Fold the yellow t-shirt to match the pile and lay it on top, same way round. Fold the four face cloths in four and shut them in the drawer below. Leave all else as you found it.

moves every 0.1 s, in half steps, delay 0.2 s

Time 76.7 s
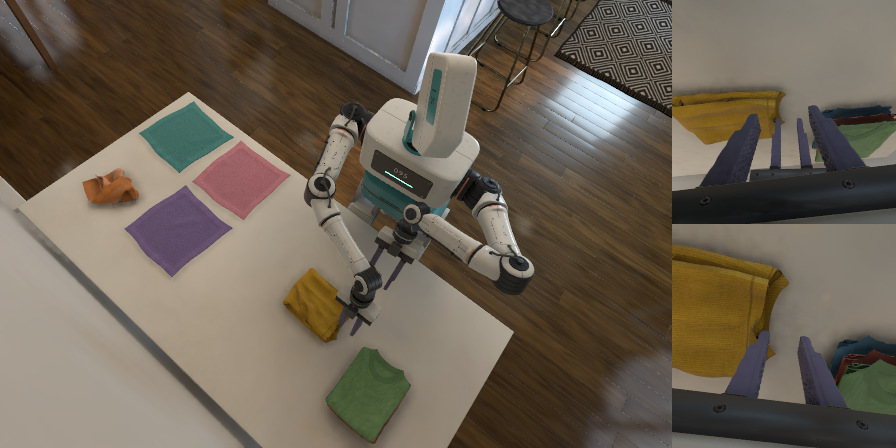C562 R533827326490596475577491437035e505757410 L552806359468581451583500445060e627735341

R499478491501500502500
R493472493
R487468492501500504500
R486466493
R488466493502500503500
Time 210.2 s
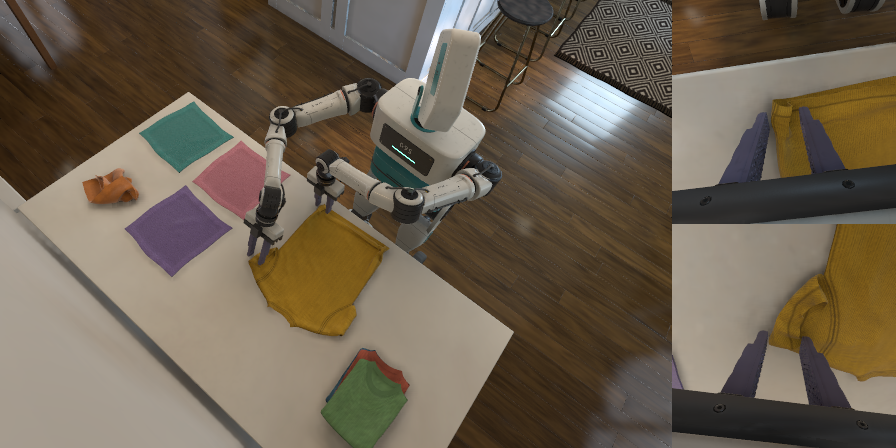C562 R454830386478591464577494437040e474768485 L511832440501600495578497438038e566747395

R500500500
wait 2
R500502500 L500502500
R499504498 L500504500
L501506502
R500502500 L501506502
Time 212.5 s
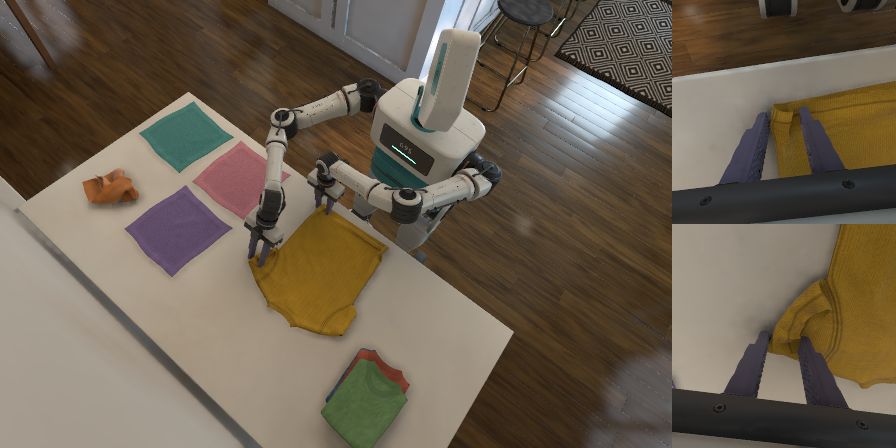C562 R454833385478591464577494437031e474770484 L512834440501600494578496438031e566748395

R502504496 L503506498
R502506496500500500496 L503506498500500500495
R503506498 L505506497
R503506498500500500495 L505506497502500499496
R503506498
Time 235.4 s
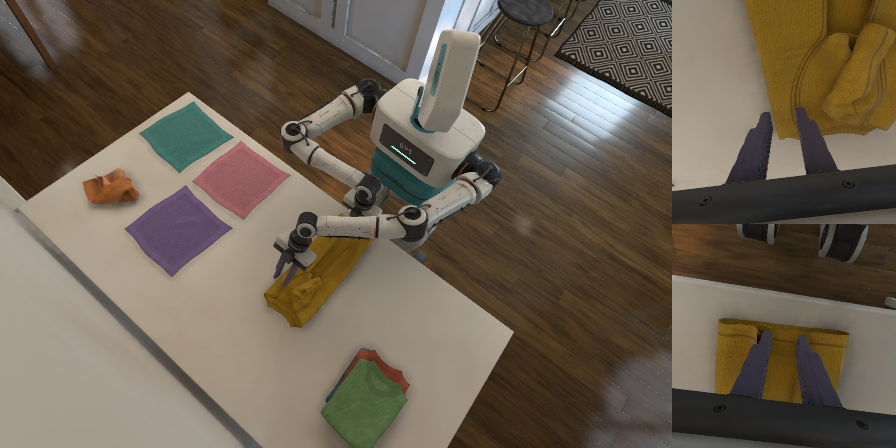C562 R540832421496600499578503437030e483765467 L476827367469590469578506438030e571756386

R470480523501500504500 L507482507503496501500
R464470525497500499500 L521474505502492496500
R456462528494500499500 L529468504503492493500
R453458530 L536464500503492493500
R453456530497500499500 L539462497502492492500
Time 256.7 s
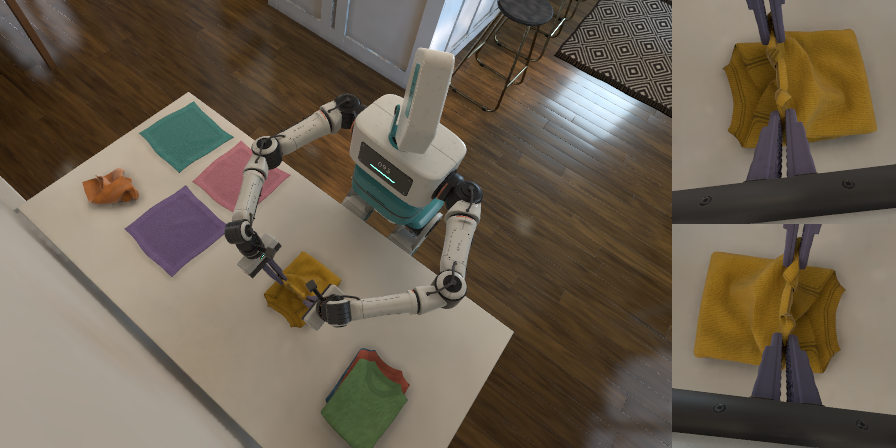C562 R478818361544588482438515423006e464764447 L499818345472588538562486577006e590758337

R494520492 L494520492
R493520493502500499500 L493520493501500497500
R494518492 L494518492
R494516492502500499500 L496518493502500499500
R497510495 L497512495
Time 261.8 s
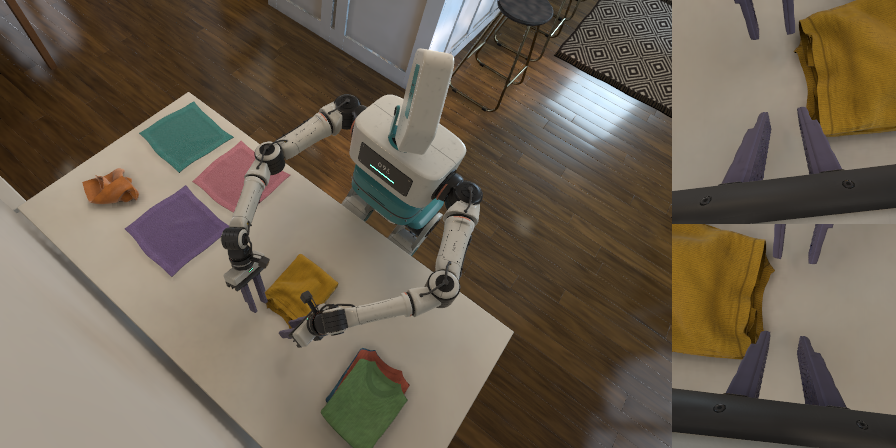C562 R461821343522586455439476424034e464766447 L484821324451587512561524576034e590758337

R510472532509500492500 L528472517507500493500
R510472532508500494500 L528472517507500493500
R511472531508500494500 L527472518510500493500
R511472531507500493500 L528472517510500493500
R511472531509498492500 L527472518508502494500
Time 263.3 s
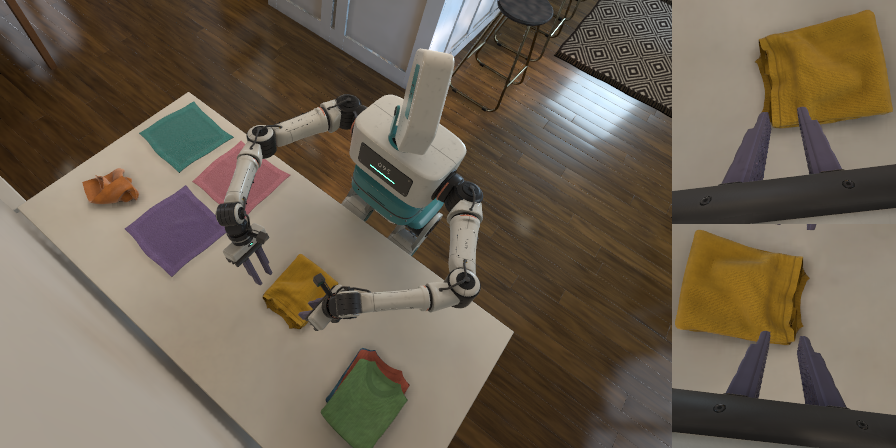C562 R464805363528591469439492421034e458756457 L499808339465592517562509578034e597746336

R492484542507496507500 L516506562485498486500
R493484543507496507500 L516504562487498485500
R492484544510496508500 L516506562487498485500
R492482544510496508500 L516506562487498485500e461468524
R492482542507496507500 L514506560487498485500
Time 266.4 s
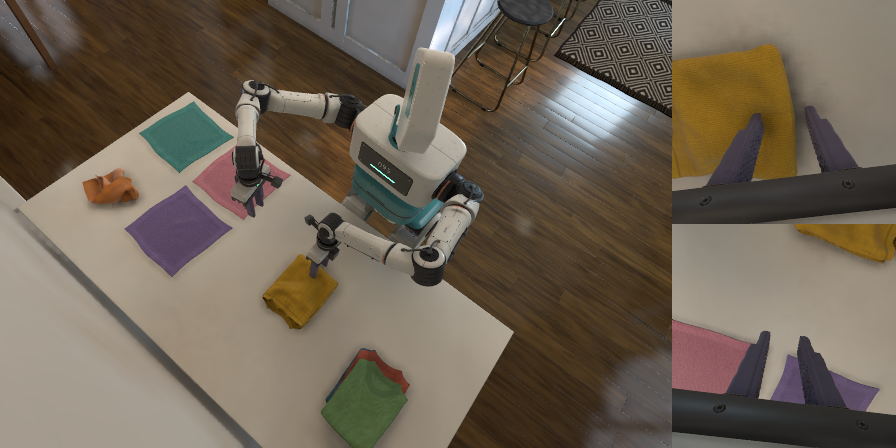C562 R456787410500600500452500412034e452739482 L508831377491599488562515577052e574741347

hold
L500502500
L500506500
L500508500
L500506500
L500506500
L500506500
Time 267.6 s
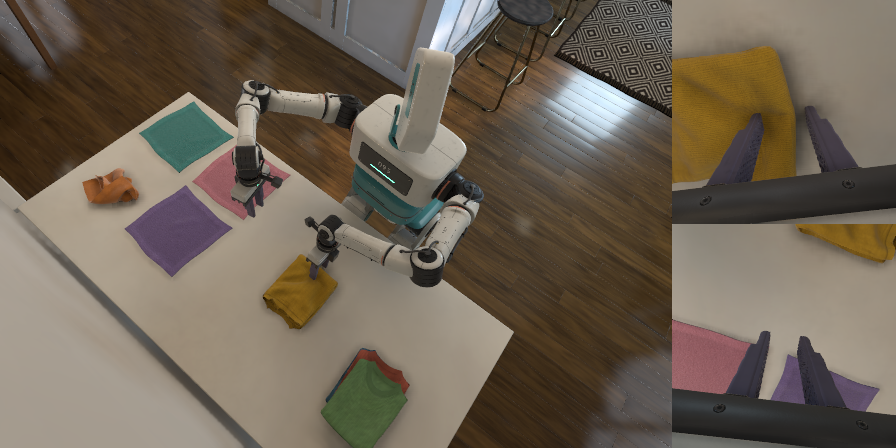C562 R456787410500600500452500412034e452739482 L508833377491599488562515577052e574743347

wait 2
L500508500500500500496
L499508498502500499500
L498508497503500501492
L497508495
L496506493498500501496
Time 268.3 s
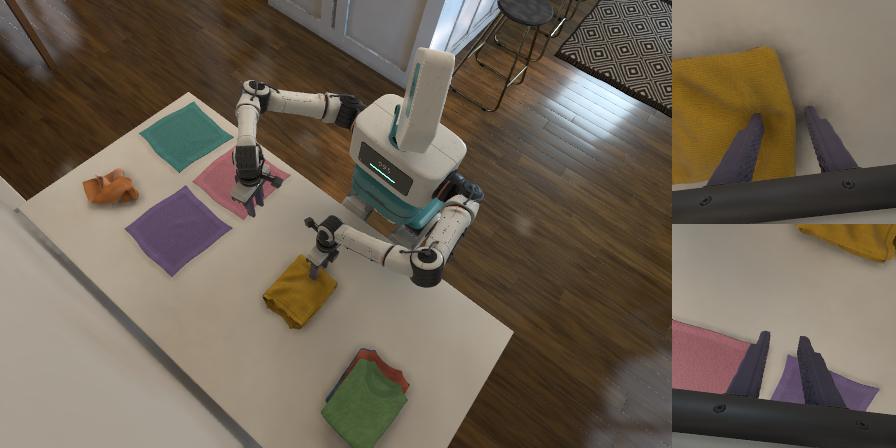C562 R456787410500600500452500412034e452739482 L508834377491599490562514577044e574743347

L494506492497500502500
L494504492495500503495
L493506490
L496506493495500503496
L494506492495500506500
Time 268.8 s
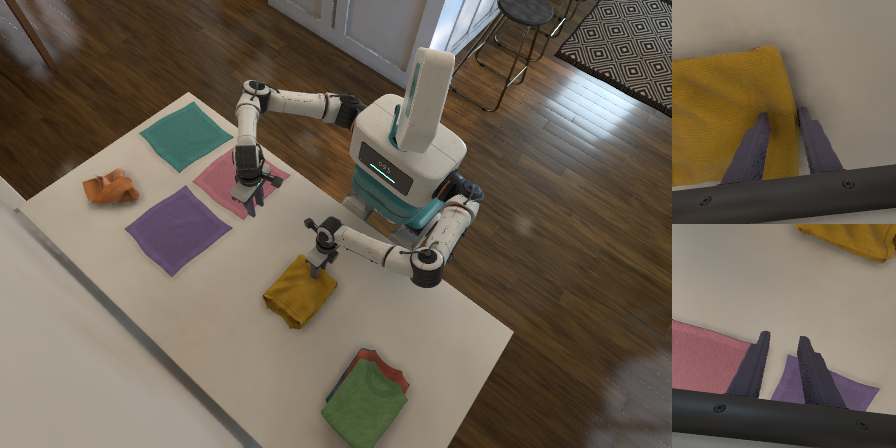C562 R456787410500600500452500412034e452739482 L507834377491599488562515577036e574743347

L494506492496500505495
L493506490495500503500
L494506492493500504495
L493506490493500507500
L496506493495500506496
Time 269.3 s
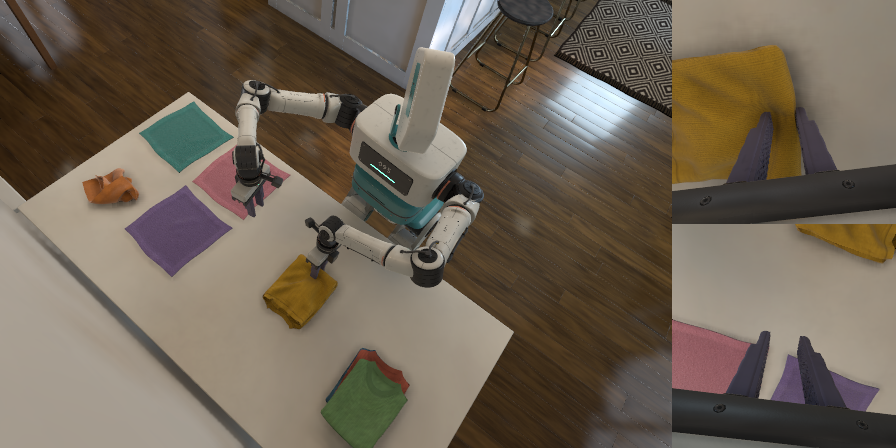C562 R456787410500600500452500412034e452739482 L506834376487598484561520576024e574742347

L494506492492500506500
L494504492492500506496
L493504490491500508500
L493504493491500508495
L492504491
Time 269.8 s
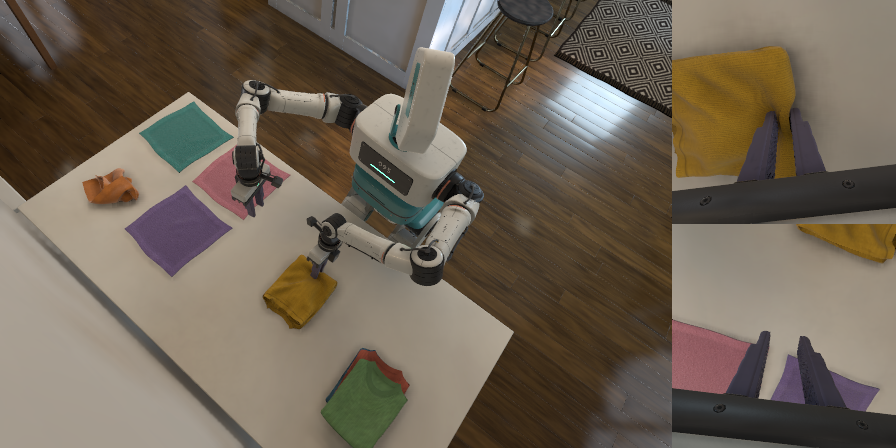C562 R456787410500600500452500412034e452739482 L506833375483596479560528575018e574741347

L494504495498500501495
L493504493
hold
L498504497
L499506498
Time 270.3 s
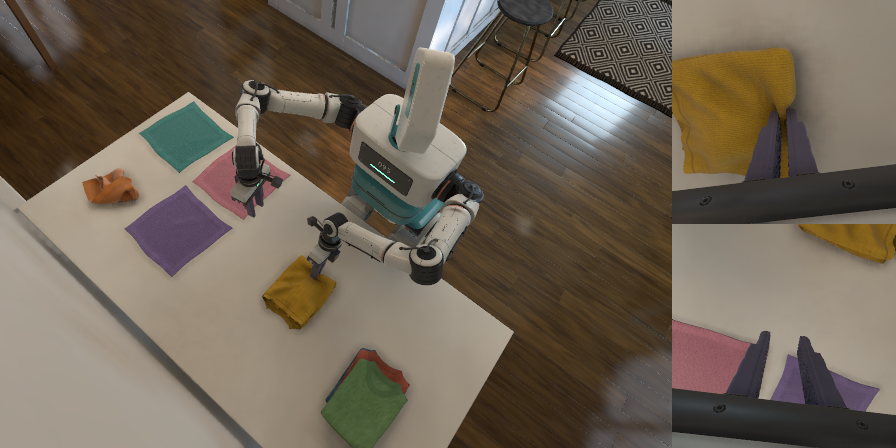C562 R456787410500600500452500412034e452739482 L505834373481595476560531574008e573741348

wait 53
L498490497502500499500
L497478495503500498500
L497472495505500497500
L495468496505500497500
L494466492505500497500
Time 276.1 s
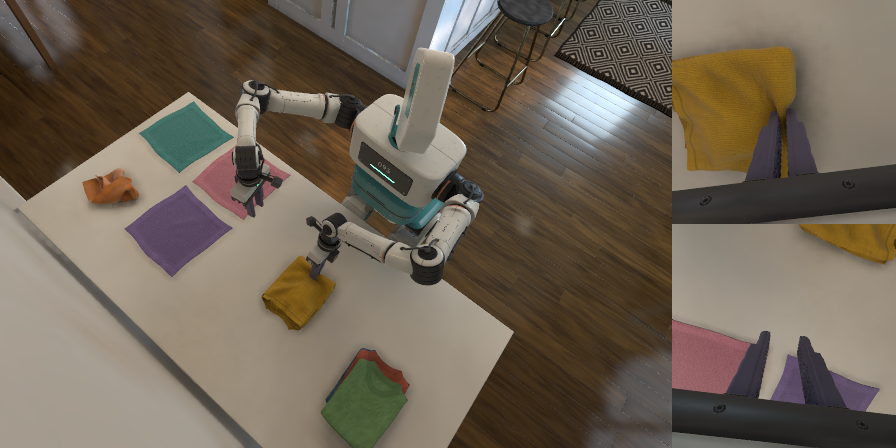C562 R456787410501600500452500412034e452739482 L504831373482596478560529575007e575740347

L494464492505500497500
L492464488505500497500
L489462488505500494500
L488458486505500494500
L487456485507500496500
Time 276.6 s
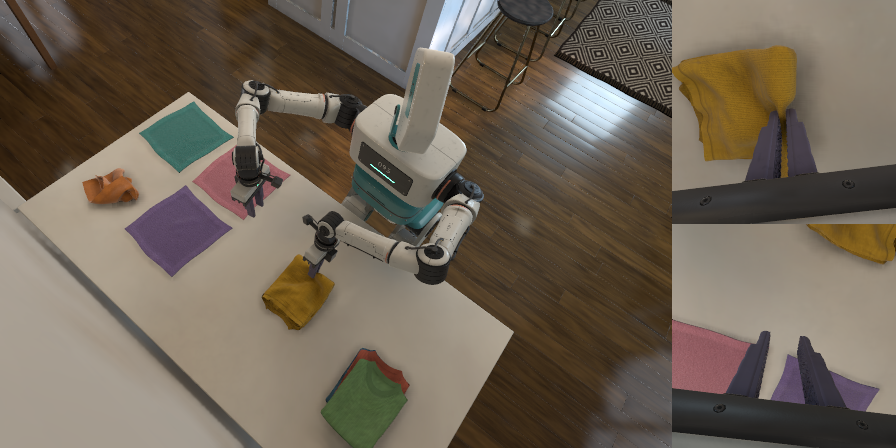C562 R456787410500600500452500412034e452739482 L502820370486598483561522576007e576737347

L486456483508500494500
L486456483508500494500
L485458481505500494500
L485458481505500494500
L484458480507500496500
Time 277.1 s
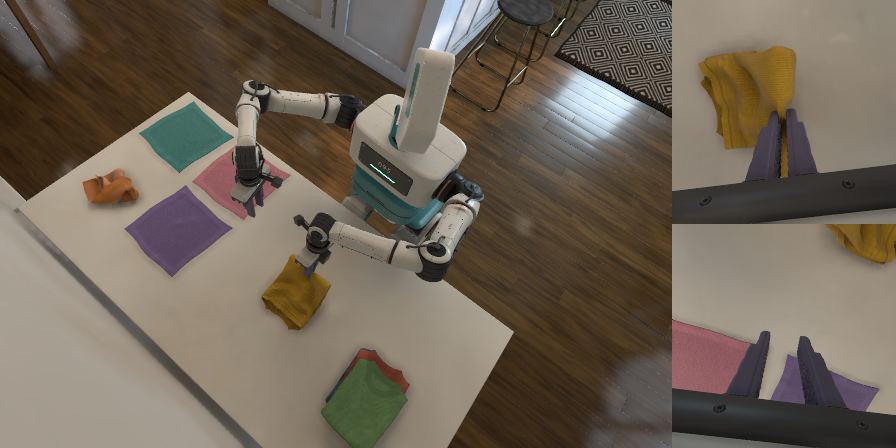C562 R456787410500600500452500412034e452739482 L498808365492599490562513577007e575735349

L484460480505500497500
L484462480504500495500
L483462478504500495500
L483464478505500497500
L485464478505500497500
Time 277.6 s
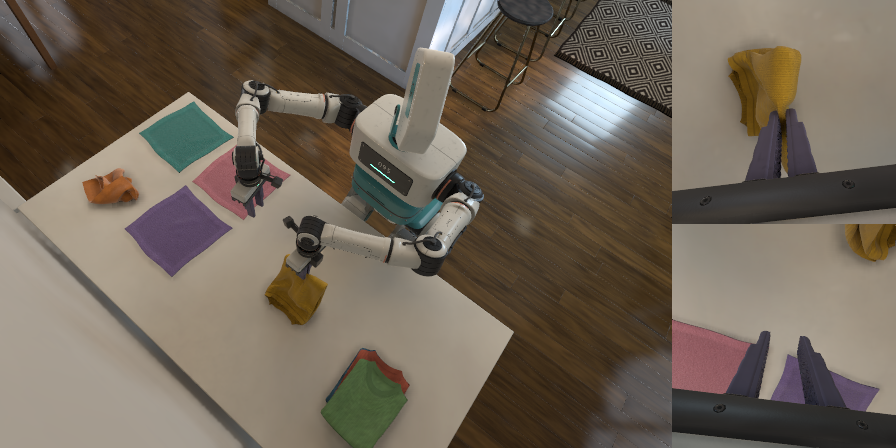C562 R456787410500600500452500412034e452739482 L494798360496600495562506578007e571733353

L488464479505500497500
L490466482503500498500
L495466486501500497500
L498464487
L502466489
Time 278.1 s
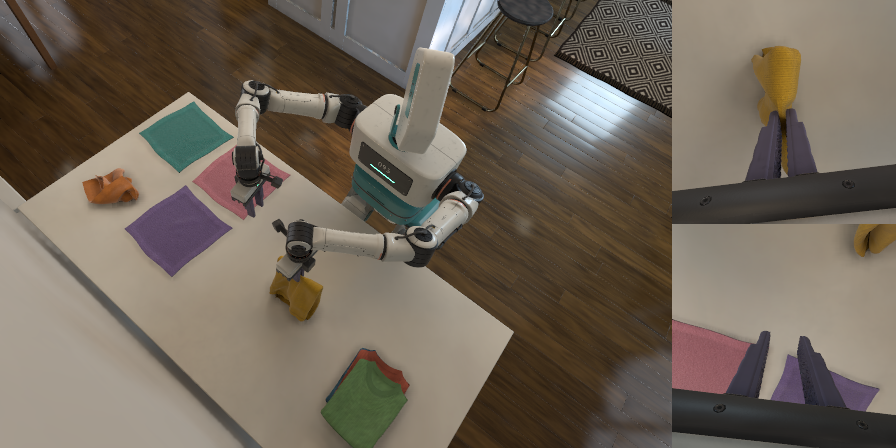C562 R456787410500600500452500412034e452739482 L491787354500600500563500578007e565732358

L508468490
L512468492
L514468493
L516472492
L519474492
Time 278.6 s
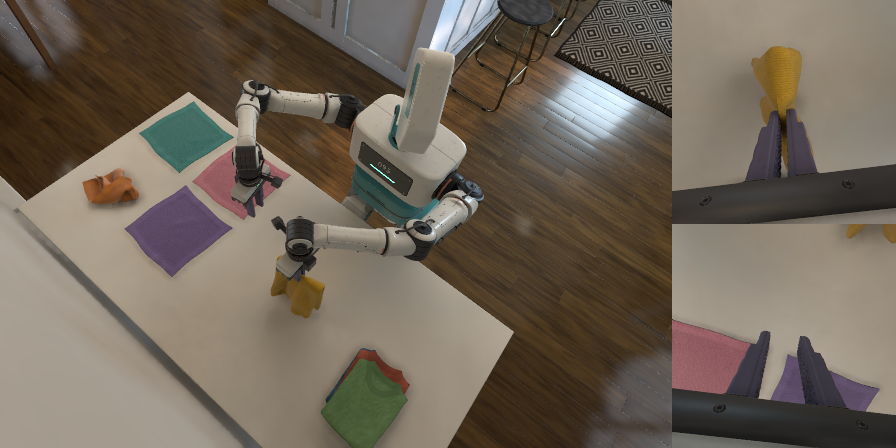C562 R456787410500600500452500412034e452739482 L493778352500600500563500578007e566728359

L520474494
L522476493
L522478493
L523478494
L524476493
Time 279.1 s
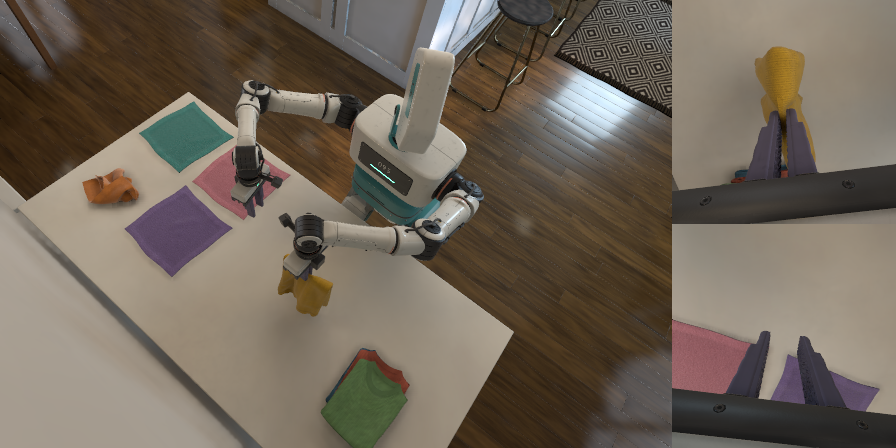C562 R456787410501600500452500412034e452739482 L498771350500600499563501578007e571724357

L522480493
L513488494
hold
hold
hold
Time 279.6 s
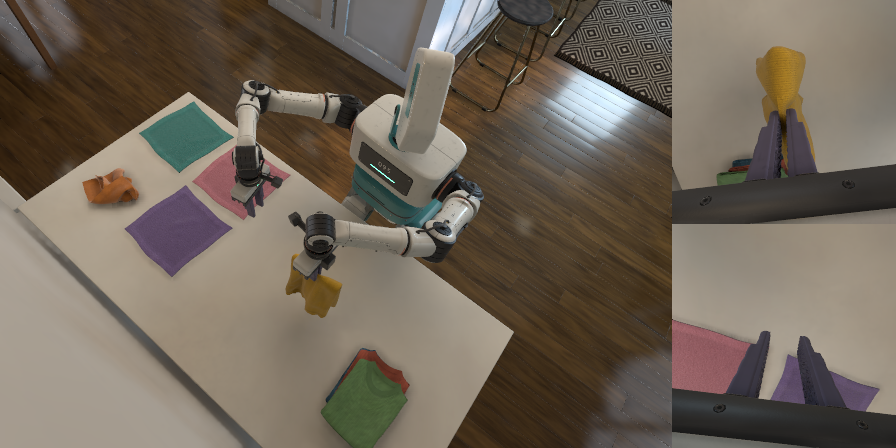C562 R456787410501600500452500412034e452739482 L503767348500600500563501578007e574723356

hold
hold
hold
hold
hold
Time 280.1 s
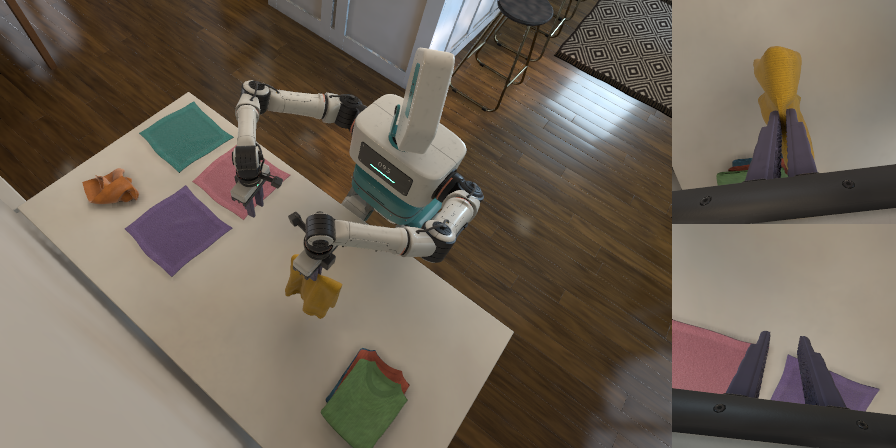C562 R456787410500600500452500412034e452739482 L503767348500600499563500578007e574723356

hold
hold
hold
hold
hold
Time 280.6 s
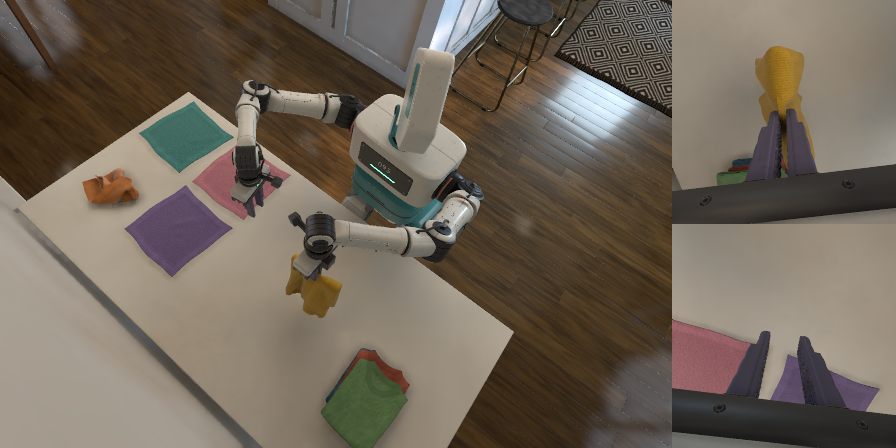C562 R456787410500600500452500412034e452739482 L503767348500600499563500578007e574723356

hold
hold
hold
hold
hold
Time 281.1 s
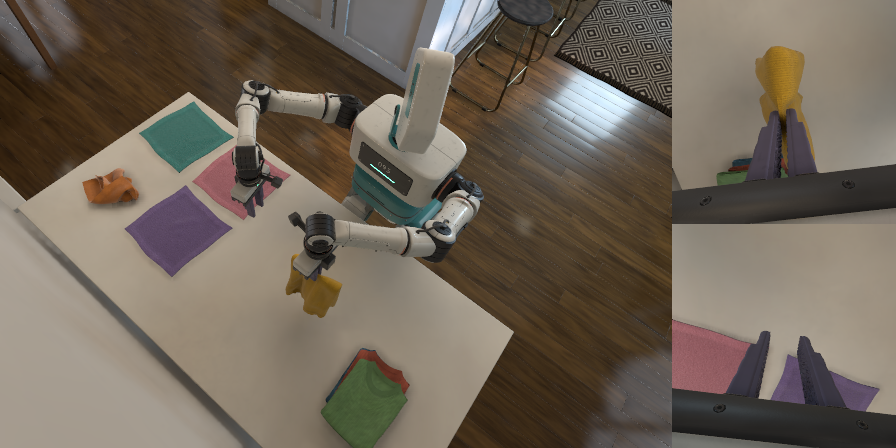C562 R456787410500600500452500412034e452739482 L503767348500600499563500578007e574723356

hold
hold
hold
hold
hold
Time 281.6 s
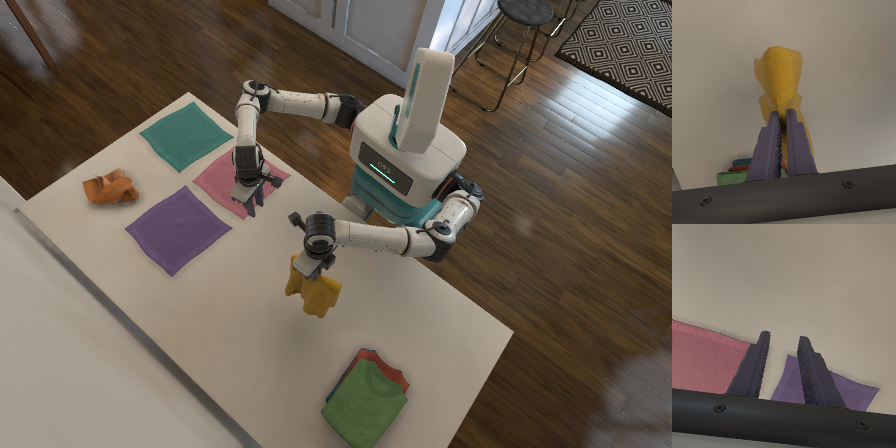C562 R456787410500600500452500412034e452739482 L503767348500600499563500578007e574723356

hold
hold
L514498493
L527494486
L535494481503500501500e534492482
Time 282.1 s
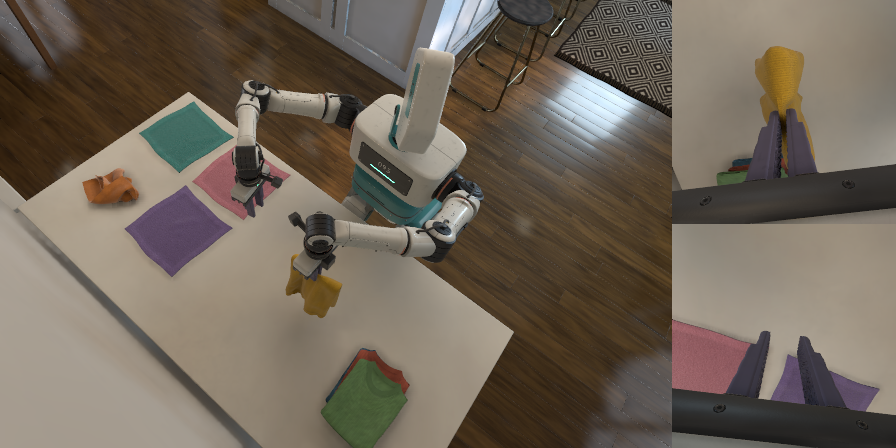C562 R456787410501600500452500412034e452739482 L504767348500600499563500578007e575722355

L539496479
L542496474502500499500
L546496471502500496500
L552498470
L555500467503500498500e548490485
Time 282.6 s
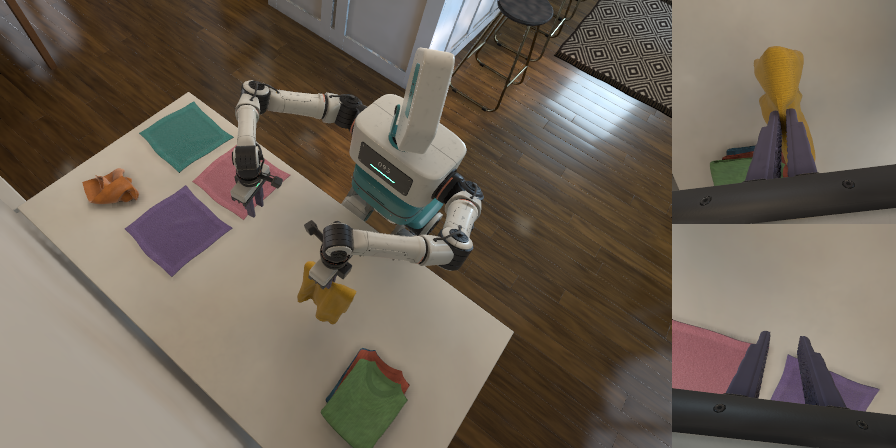C562 R456787410501600500452500412034e452739482 L516765340501600501563498578007e585722349

L558500465505500497500e548488489
L558500465
L556500465503500498500
L557500463505500497500e542494494
L558500465e540492495
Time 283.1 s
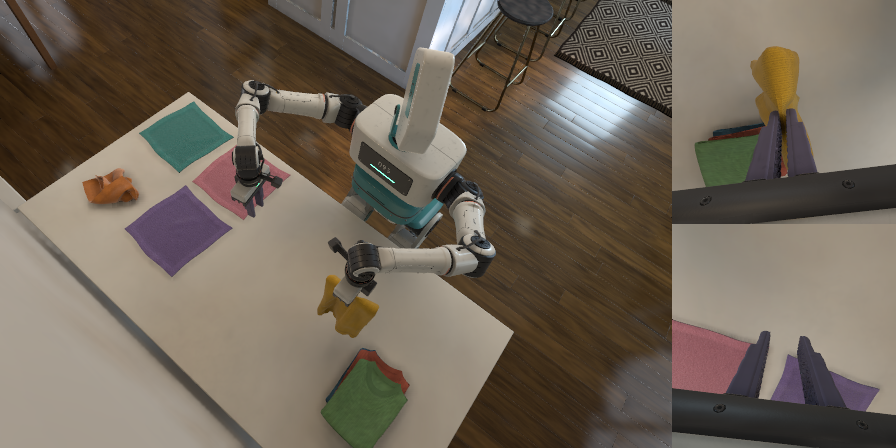C562 R456787410501600500452500412034e452739482 L532766330503600505562495578007e599721345

L558498465502500496500e540498495
L558500465502500496500e538494499
L556500465502500496500e536494500
L552500467502500496500e529502497
L551502468503500498500e527508494
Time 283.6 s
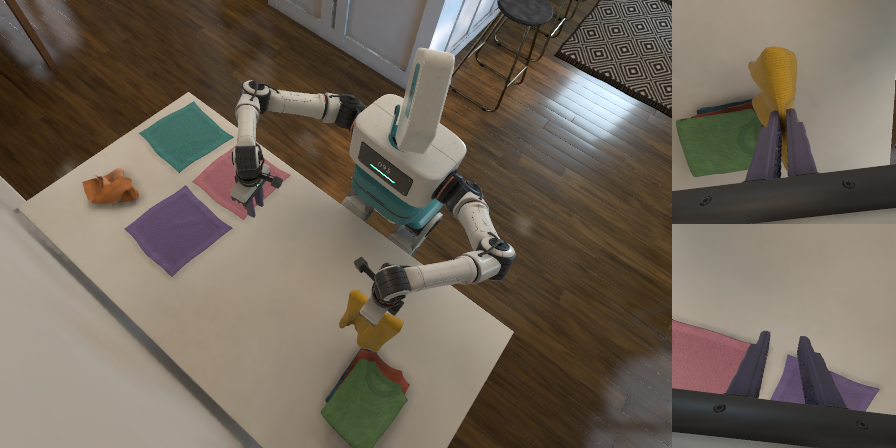C562 R456787410501600500452500412034e452739482 L547765322505600507562491578007e610720344

L546504469503500498500e523508494
L543504471502500496500
L538504474502500496500
L533504478504500495500
L531506479
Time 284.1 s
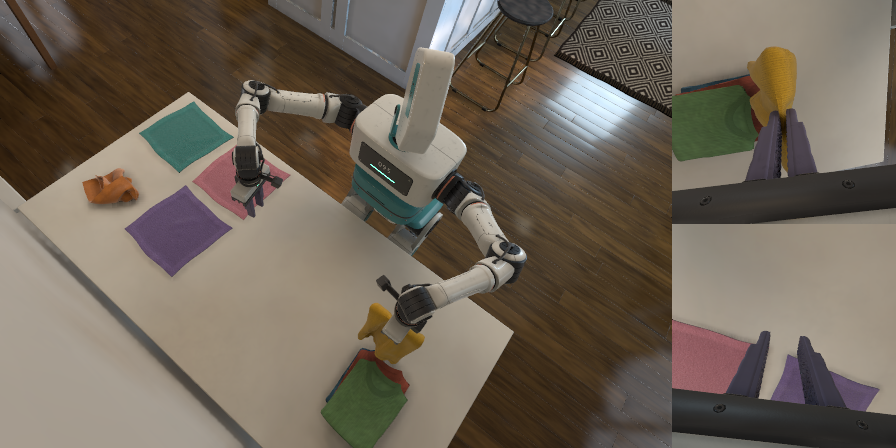C562 R456787410501600500452500412034e452739482 L559766313508599510562487577007e616722342

L526508482503500498500
L523506484503500498500
L517506486
L514506488501500497500
L512508489
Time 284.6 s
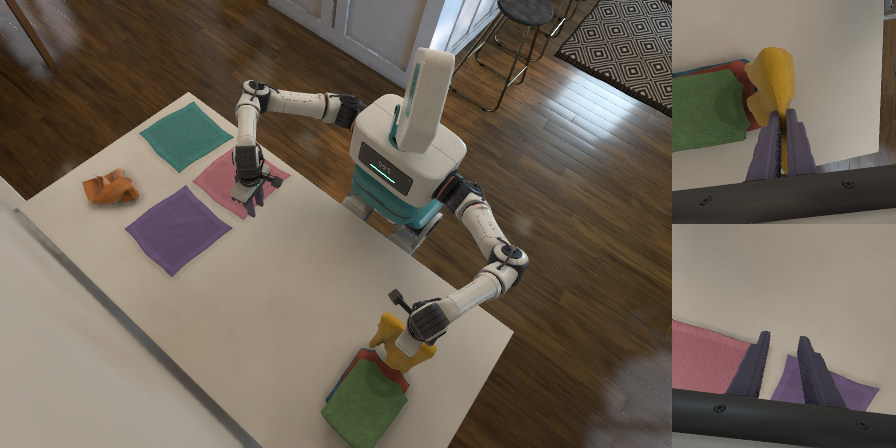C562 R456787410500600500452500412034e452739482 L566768308510599513562483577007e618724341

L509508492
L508506494
L505504497
hold
hold
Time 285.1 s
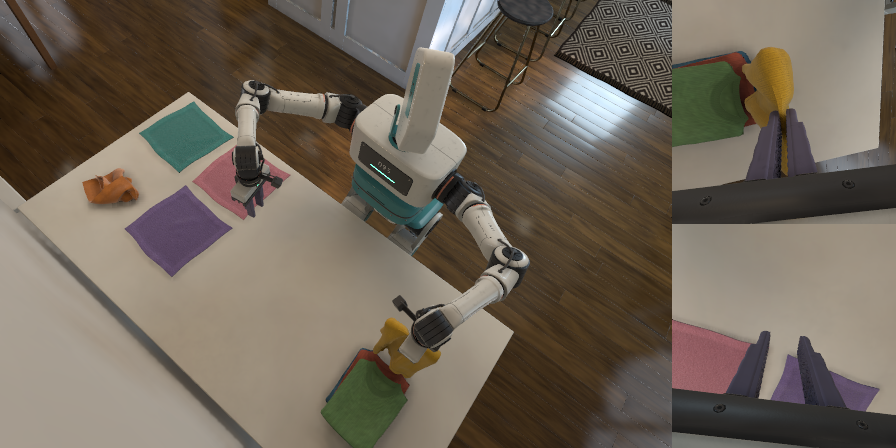C562 R456787410500600500452500412034e452739482 L568770306511599513562483577007e619725341

hold
hold
hold
hold
hold
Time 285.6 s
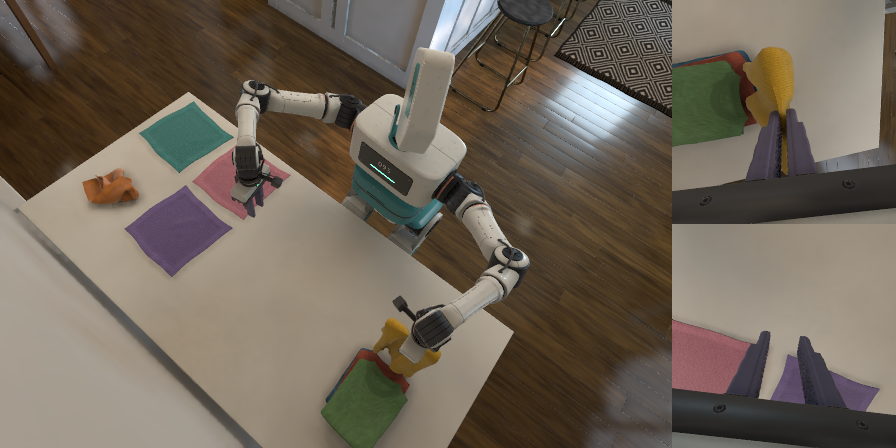C562 R456787410500600500452500412034e452739482 L568770306511599513562483577007e619725341

hold
hold
hold
hold
hold
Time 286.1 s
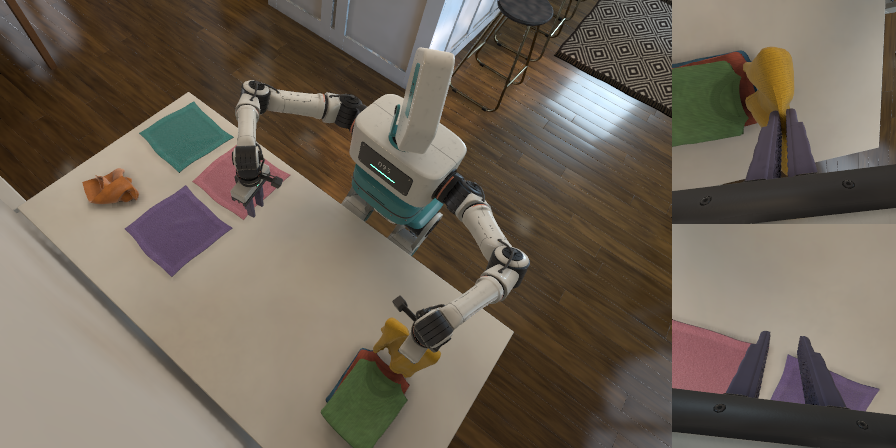C562 R456787410500600500452500412034e452739482 L568770306511599513562483577007e619725341

hold
hold
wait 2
L497504492
L494510485
L493514483498500501500
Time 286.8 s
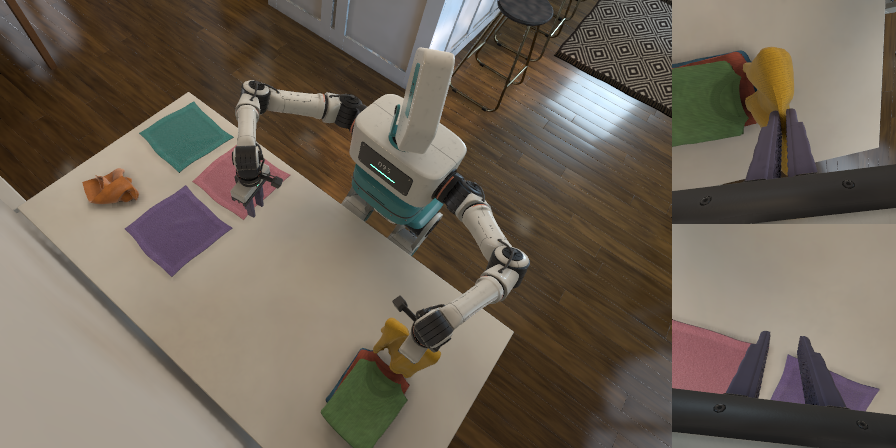C562 R456787410500600500452500412034e452739482 L568771305511599513562483577007e618725341

L493512483
L496510483498500501500
L493512483498500501500
L492512481497500502500
L492510481
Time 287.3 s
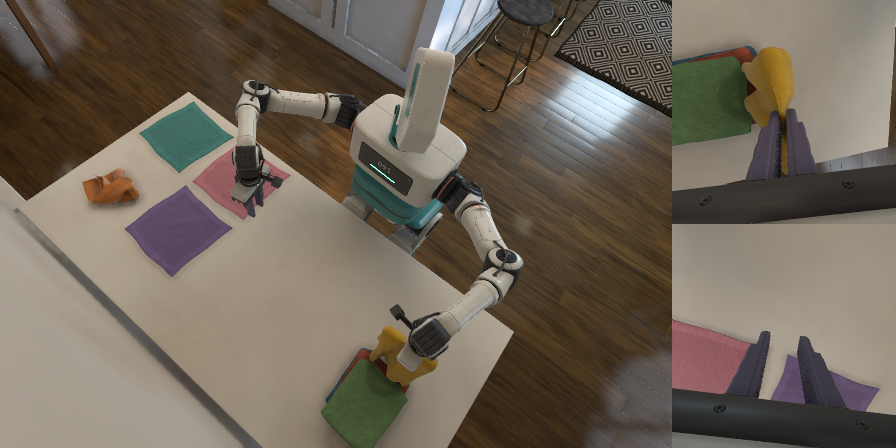C562 R456787410500600500452500412034e452739482 L566774301510599512562484577007e615727340

L490510482497500502500
L487510480497500502500
L484508480497500502500
L483508482495500503500
L485508481495500503500
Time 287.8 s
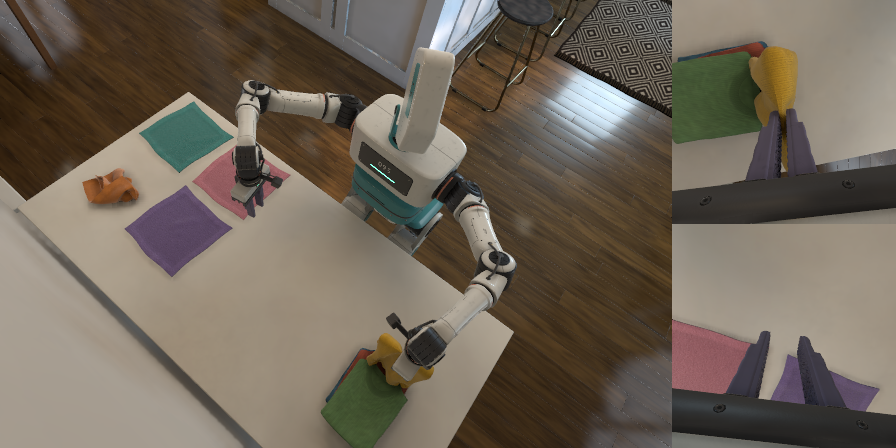C562 R456787410500600500452500412034e452739482 L563777295508599509562488577007e611728340

L485506478495500503500
L484506480
L484508480497500502500
L484510480495498503500
L485508481495500503500
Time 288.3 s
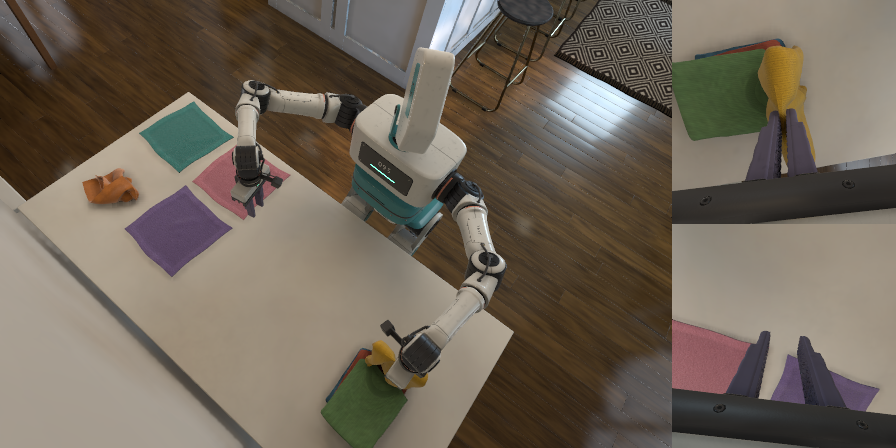C562 R456787410500600500452500412034e452739482 L559779290505600506562492578007e605730339

L485508481495500503500
L485510481496500505500
L485512481496500505500
L488512482493500504500
L486512483493500504500
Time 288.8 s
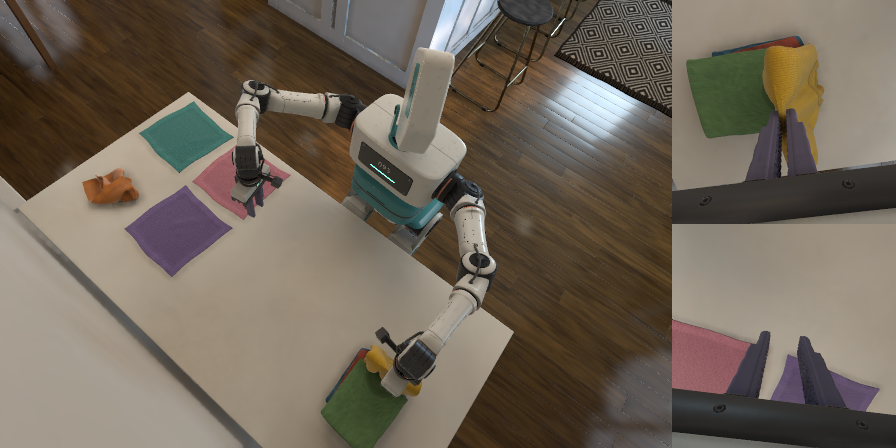C562 R456787410500600500452500412034e452739482 L555782285501600502562497578007e601732339

L486510483495500503500
L485512481495500503500
L485512481493500504500
L488512482493500504500
L489510483495500503500
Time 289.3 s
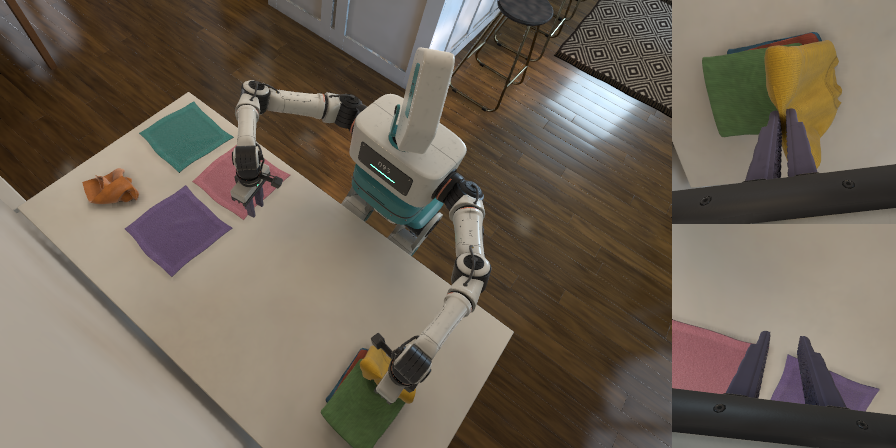C562 R456787410500600500452500412034e452739482 L550785280498600497562504578007e599734339

L490506490
hold
hold
L500500500
hold
hold
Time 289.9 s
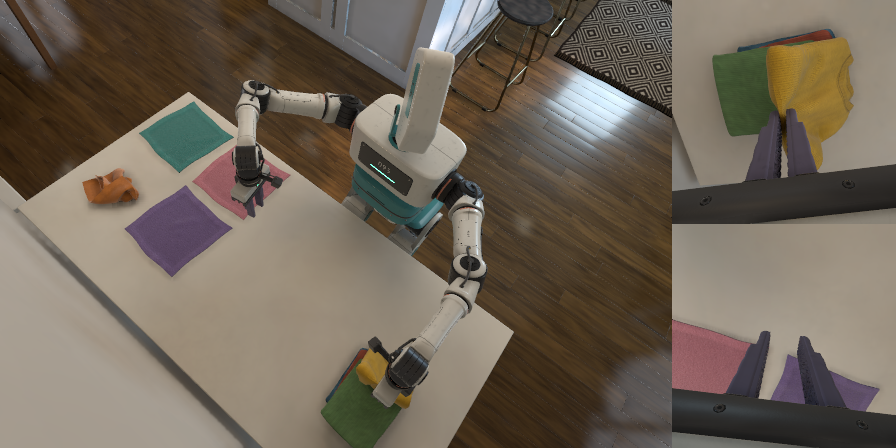C562 R456787410500600500452500412034e452739482 L549787278496600495562506578007e597735339

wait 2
L504500499 B500500499
R499500503 L507500500 B500500496
R497500507 L509500499500498500500 B500500493
R495500511500502500500 L511500498 B500500491
R495500511 L517500496500498500500 B500500489
R497500509500502500500 L524498496501496502500 B500500486
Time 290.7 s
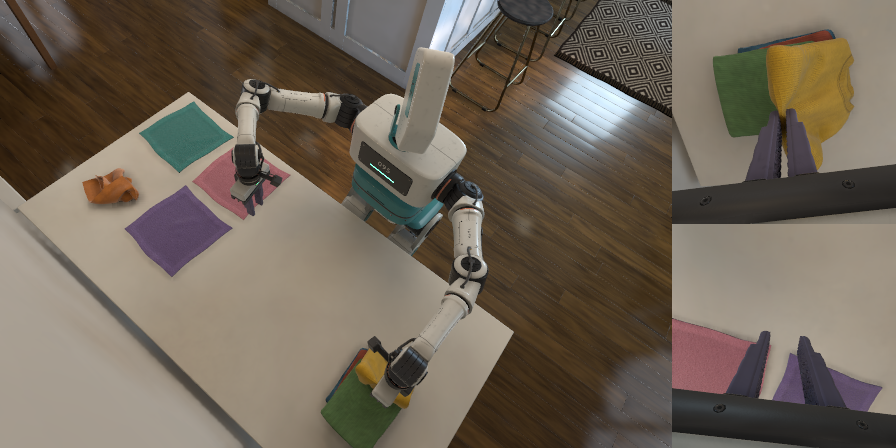C562 R455787413500600500450500413034e452739486 L548787278496600495563506577007e597735338

R498500508500502500500 L527498496501494502500 B500500484
R497500509500502500500 L531498496500494500500 B500500482
R497500507500502500500 L539500493500494500500 B500500481
R497500507500502500500 L543500492500494500500e541492496 B500500480
R499500506500502500500 L548500492500492500500 B500500478
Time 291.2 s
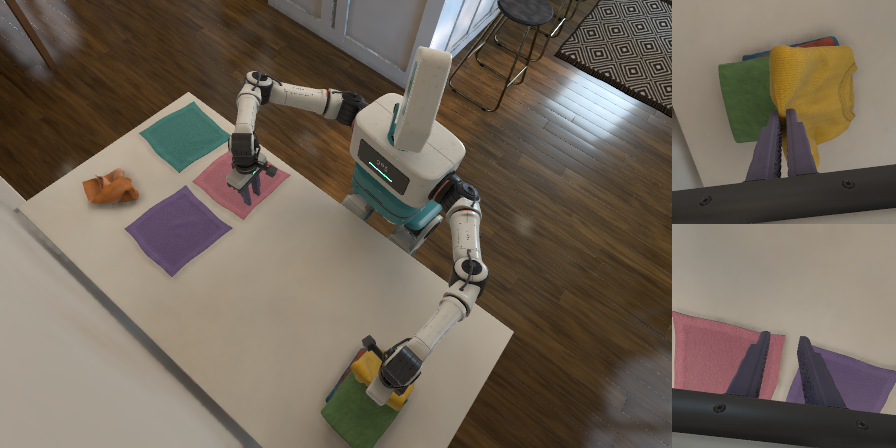C562 R451787424500600500443500418034e454740496 L544787279495600495564506576007e598734336

R499500506 L550500492500492500500 B500500477
R499500506 L552500491500492500500 B500500477
L554500490500492500500 B500500478
L556498491500492500500 B500500478
L558500490502492499500 B500500478
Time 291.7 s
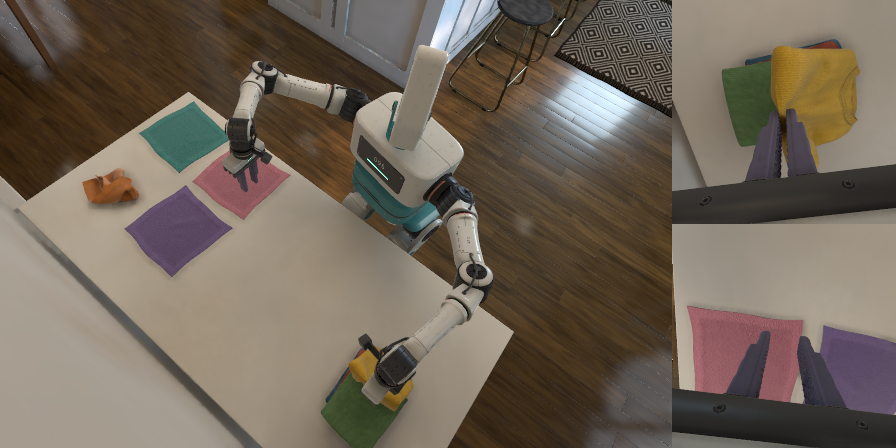C562 R448787435500600500436500423034e458740508 L542787279495600495565507576007e600733332

R501500497 L554500490502492499500 B500500479
L552500491500492500500 B500500480
R499500496 L552500491500492500500 B500500482
R501498494 L549500491500492500500 B500500484
R502500492500498500500 L545500491500492500500 B500500486
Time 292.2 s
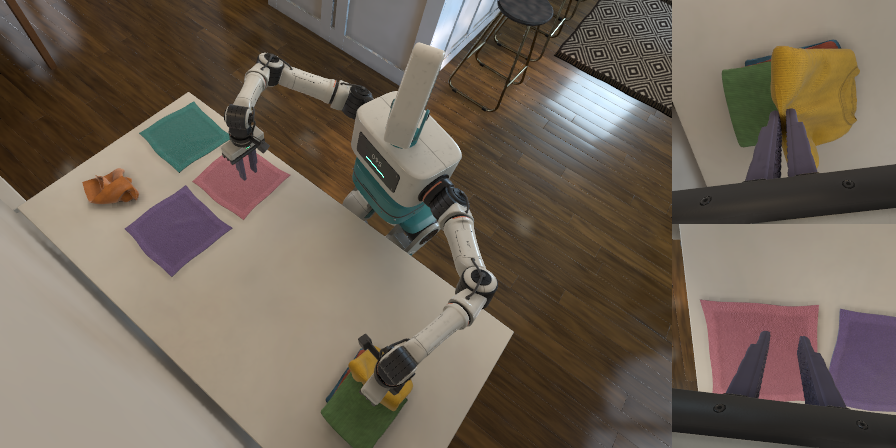C562 R446787446500600500430500429034e462740517 L543787279495600495565507576007e602735330

R500500493 L542500494502492499500 B500500487
R500500493500498500500 L536500492 B500500490
R502500492 L530500494499496498500 B500500493
R502500489500498500500 L527500496499496498500 B500500495
R502500489 L521500498500496500500
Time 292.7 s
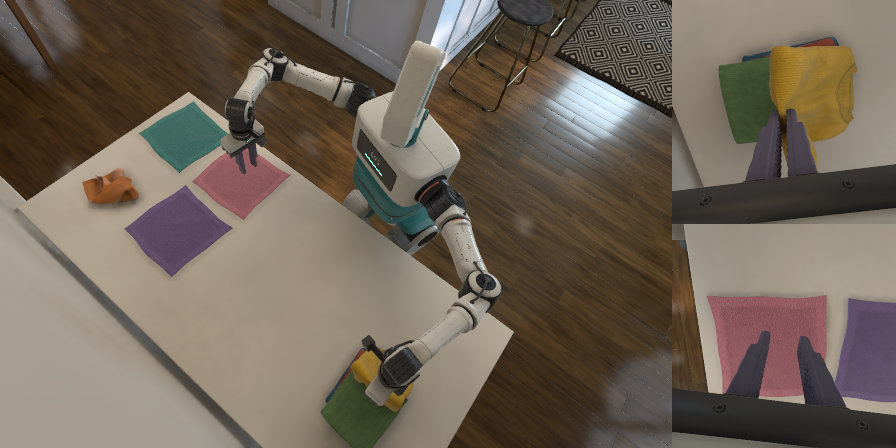C562 R446787450501600500427500431034e464740520 L546787278496600495564506577007e605737328

R500500490500498500500 L515500497
R499500491500498500500 L512500497500498500500
R500500493500498500500 L508500497
hold
hold
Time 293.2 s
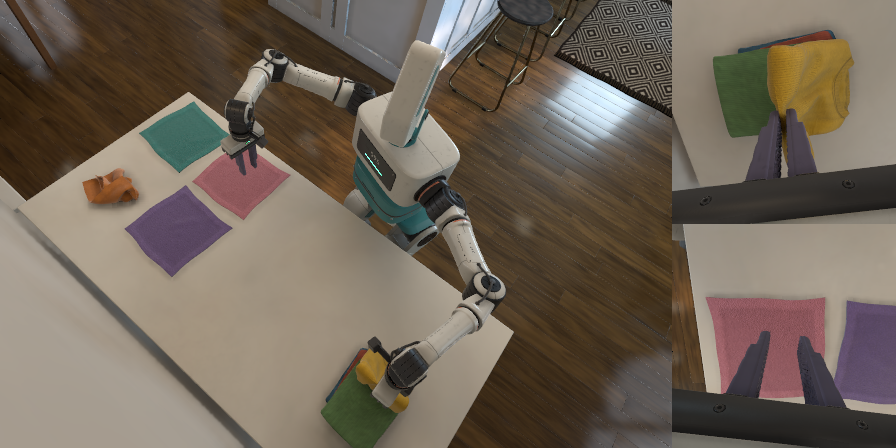C562 R446787448501600500429500430034e464740518 L549787278496600495562506578007e607738328

hold
hold
L494508495
L488516486498502501500
L486518483
L486518483498502501500
